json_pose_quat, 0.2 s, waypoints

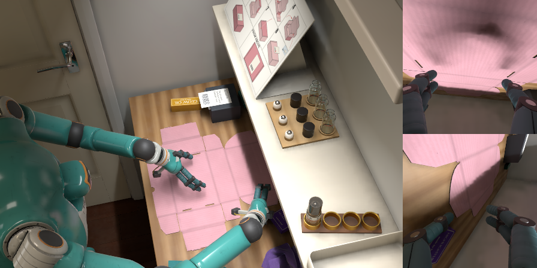R 687 -148 57, 55 60 -58, 23 56 80, 58, tips 0 -38 145, 12 37 146, -12 37 146. L 527 65 45, 63 -12 -77, 14 99 -4, 118, tips 0 68 145, 12 -67 146, -12 -67 146. Base. Camera 208 -948 1595, 21 58 -79, 91 -40 -6
{"right": {"position": [0.687, -0.148, 0.057], "rotation": [0.211, 0.232, 0.857, 0.408], "gripper": 0.058, "thumb": [0.000, -0.038, 0.145], "index": [0.012, 0.037, 0.146], "middle": [-0.012, 0.037, 0.146]}, "left": {"position": [0.527, 0.065, 0.045], "rotation": [0.338, 0.059, 0.939, -0.042], "gripper": 0.118, "thumb": [0.000, 0.068, 0.145], "index": [0.012, -0.067, 0.146], "middle": [-0.012, -0.067, 0.146]}, "base": [0.000, 0.000, 0.000]}

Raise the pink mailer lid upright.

{"right": {"position": [0.689, -0.147, 0.057], "rotation": [0.191, 0.246, 0.853, 0.419], "gripper": 0.067, "thumb": [0.000, -0.042, 0.145], "index": [0.012, 0.042, 0.146], "middle": [-0.012, 0.042, 0.146]}, "left": {"position": [0.571, 0.058, 0.043], "rotation": [0.337, 0.056, 0.939, -0.042], "gripper": 0.124, "thumb": [0.000, 0.071, 0.145], "index": [0.012, -0.070, 0.146], "middle": [-0.012, -0.070, 0.146]}}
